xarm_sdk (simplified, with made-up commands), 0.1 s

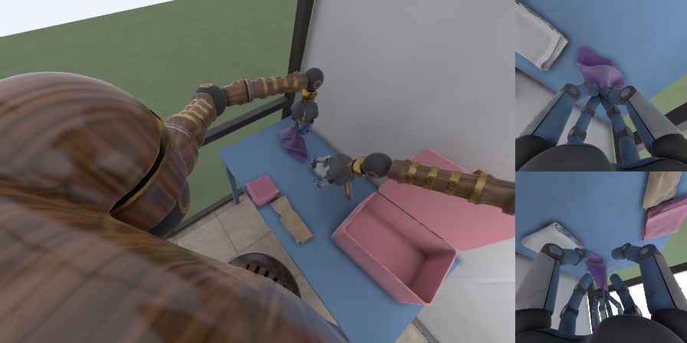R 628 58 960, 19 49 -85, -7 87 49, 59, tips 0 -39 179, 40 0 179, 0 40 179, -39 0 179. L 792 262 973, 0 0 -100, -91 41 0, 7, tips 0 12 180, 17 -1 180, 1 -15 179, -15 -1 179. Base. Head 35 58. Camera 96 41 1684, 43 30 -85, 57 -82 0
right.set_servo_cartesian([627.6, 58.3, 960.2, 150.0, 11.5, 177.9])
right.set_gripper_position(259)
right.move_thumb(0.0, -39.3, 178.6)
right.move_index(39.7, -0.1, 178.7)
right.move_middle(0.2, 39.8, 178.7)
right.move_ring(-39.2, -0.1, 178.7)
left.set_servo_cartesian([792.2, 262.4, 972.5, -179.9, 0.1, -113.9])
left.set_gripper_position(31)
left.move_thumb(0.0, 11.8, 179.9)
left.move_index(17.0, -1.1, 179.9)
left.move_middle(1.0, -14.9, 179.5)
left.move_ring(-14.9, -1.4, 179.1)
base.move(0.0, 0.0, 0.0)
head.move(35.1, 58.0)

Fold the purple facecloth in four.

right.set_servo_cartesian([623.3, 66.3, 959.2, 146.5, 14.5, 179.6])
right.set_gripper_position(260)
right.move_thumb(0.0, -39.3, 178.7)
right.move_index(40.2, -0.1, 178.6)
right.move_middle(0.2, 40.1, 178.8)
right.move_ring(-39.5, -0.1, 178.8)
left.set_servo_cartesian([784.3, 268.8, 991.5, -180.2, -0.4, -110.9])
left.set_gripper_position(0)
left.move_thumb(0.0, 1.7, 174.6)
left.move_index(2.8, 0.1, 171.9)
left.move_middle(0.0, -2.0, 172.8)
left.move_ring(-2.6, -0.3, 172.4)
base.move(0.2, 0.0, 0.0)
head.move(35.0, 58.0)
